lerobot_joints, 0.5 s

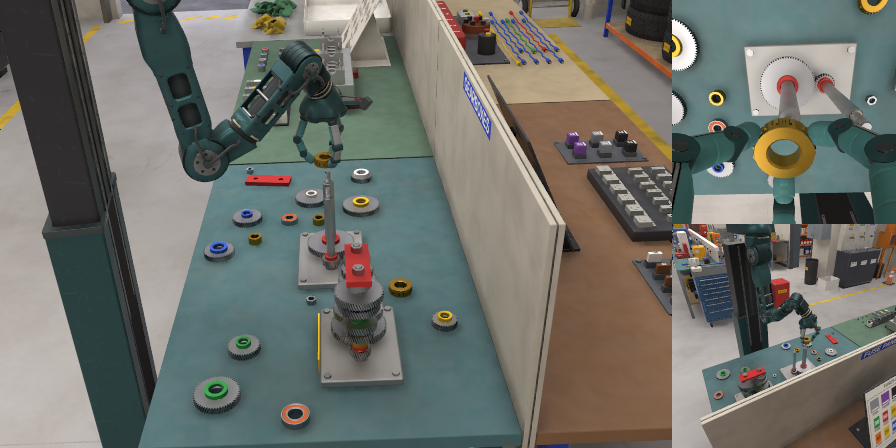R joints -8 2 133 26 -102 151, 382 94 252, 0 1 -100, -64 -77 0, 43, tips 0 -29 152, 26 15 152, -26 15 152. Torso joints 828. Base. Camera 201 -1336 914, 12 86 -50, 99 -16 -4
{"j1.pos": -8.5, "j2.pos": 2.3, "j3.pos": 132.6, "j4.pos": 26.2, "j5.pos": -101.5, "j6.pos": 151.5, "grip.pos": 29, "thumb_x.pos": 0.0, "thumb_y.pos": -29.4, "thumb_z.pos": 152.1, "index_x.pos": 26.1, "index_y.pos": 15.1, "index_z.pos": 152.1, "middle_x.pos": -25.7, "middle_y.pos": 14.8, "middle_z.pos": 152.0, "t1.pos": 827.7, "forward.pos": 0.0, "left.pos": 0.0, "turn_left.pos": 0.0}

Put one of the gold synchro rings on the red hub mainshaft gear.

{"j1.pos": -7.2, "j2.pos": 2.2, "j3.pos": 131.5, "j4.pos": 26.1, "j5.pos": -100.6, "j6.pos": 150.3, "grip.pos": 19, "thumb_x.pos": 0.0, "thumb_y.pos": -22.7, "thumb_z.pos": 150.1, "index_x.pos": 16.4, "index_y.pos": 9.2, "index_z.pos": 148.4, "middle_x.pos": -16.1, "middle_y.pos": 9.1, "middle_z.pos": 148.4, "t1.pos": 827.8, "forward.pos": 0.1, "left.pos": 0.0, "turn_left.pos": 0.0}
